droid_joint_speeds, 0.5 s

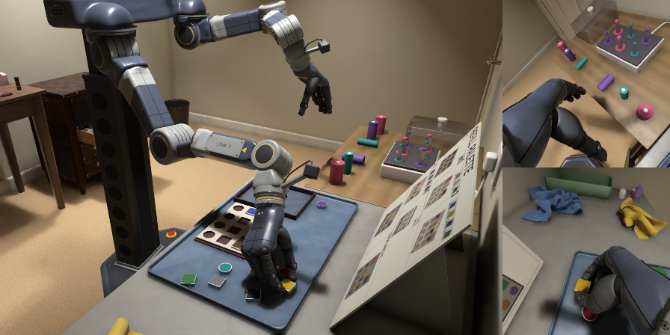R joints 22 54 -8 41 -34 -69 106, 660 -531 26, 48 -16 -86, -29 -96 1, 12, tips 15 27 124, 16 65 126, 7 43 72, -10 40 64, -21 39 58. L joints 0 101 -97 63 75 -98 125, 584 5 182, 7 -22 -97, -47 -87 16, 96, tips 15 12 123, 21 -106 124, 4 -106 125, -13 -107 122, -28 -104 102. Torso joints 527. Base. Camera 795 -1065 529, -32 84 -44, 93 36 1

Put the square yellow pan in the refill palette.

[-0.09, -0.57, -0.03, 1.08, 0.00, -0.44, -0.25, 1.00, 0.000, 0.000, 0.000, 0.000, 0.000, 0.000, 0.000, 0.000, -0.002, 0.000, 0.001, -0.002, -0.001, 0.002, -0.002, 0.00, 0.00, 0.00, -0.01, 0.00, 0.00, 0.00, 0.00, 0.000, 0.000, 0.000, 0.000, 0.000, 0.000, 0.000, 0.000, 0.000, 0.000, 0.000, 0.000, 0.000, 0.000, 0.000, 0.000, 0.000, 0.000, 0.000]
